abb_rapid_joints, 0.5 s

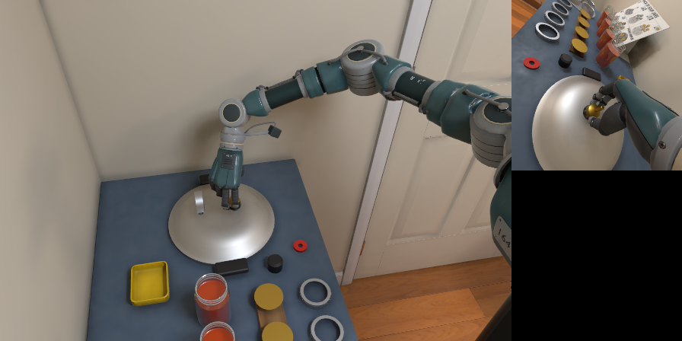R joints 67 70 -90 65 133 -62 -94, 502 -426 81, 2 0 -100, 34 94 1, 20, tips 13 29 124, 25 65 125, 4 63 125, -10 43 56, -22 42 51. Torso joints 772. Base. Camera 584 342 944, -13 -70 -70, -98 18 0
MoveAbsJ [67.3,70.3,-90.1,65.3,133.4,-62.4,-93.8], vmax, fine, tool0;
g_MoveTo 19.5;
Set_thumb [13.5,29.1,123.6];
Set_index [25.2,64.6,125.3];
Set_middle [4.4,62.6,125.4];
Set_ring [-10.0,43.1,55.8];
Set_little [-21.9,42.0,50.5];
Set_torso [771.9];
Set_base [0.0,0.0,0.0];

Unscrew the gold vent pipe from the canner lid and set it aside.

MoveAbsJ [73.2,49.0,-94.2,37.1,118.9,-100.9,-145.3], vmax, fine, tool0;
g_MoveTo 4.5;
Set_thumb [15.0,61.5,110.5];
Set_index [20.9,46.3,118.6];
Set_middle [5.4,45.7,116.5];
Set_ring [-10.3,42.5,56.0];
Set_little [-21.2,41.1,51.2];
Set_base [0.0,-0.1,0.0];
